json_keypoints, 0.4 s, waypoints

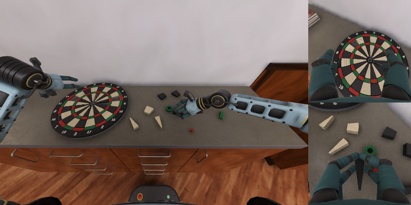R 493 -129 70, 31 62 -72, 91 -42 2, 0, tips 19 -8 129, 19 7 128, -19 16 131, -19 -16 131. L 509 434 218, 61 35 -71, 50 -87 0, 112, tips 19 66 131, 19 -66 131, -19 -66 131, -19 66 131. Base. Head 0 47. Camera 132 0 523, 68 0 -73, 0 -100 0
{"right": {"points": [456.0, -203.4, 156.8, 483.7, -125.2, 69.6, 501.8, -133.7, 70.0], "thumb": [18.6, -8.1, 129.2], "index": [18.6, 6.7, 128.5], "middle": [-18.6, 15.8, 130.9], "ring": [-18.6, -15.9, 130.9]}, "left": {"points": [435.7, 391.8, 303.1, 542.2, 376.9, 218.5, 476.4, 491.0, 218.1], "thumb": [18.6, 66.1, 131.1], "index": [18.6, -66.1, 131.0], "middle": [-18.6, -66.1, 131.0], "ring": [-18.6, 66.1, 131.0]}, "base": [0.0, 0.0, 0.000], "head": [0.000, 0.821]}

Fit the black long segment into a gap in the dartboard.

{"right": {"points": [495.6, -76.2, 174.7, 564.1, -30.6, 86.8, 575.5, -46.9, 89.5], "thumb": [18.6, -7.6, 129.1], "index": [18.6, 6.1, 128.0], "middle": [-18.6, 6.5, 127.9], "ring": [-18.6, -6.7, 127.9]}, "left": {"points": [436.3, 392.9, 302.5, 542.8, 377.9, 217.8, 477.1, 492.0, 217.4]}, "base": [0.0, 0.2, 0.000]}
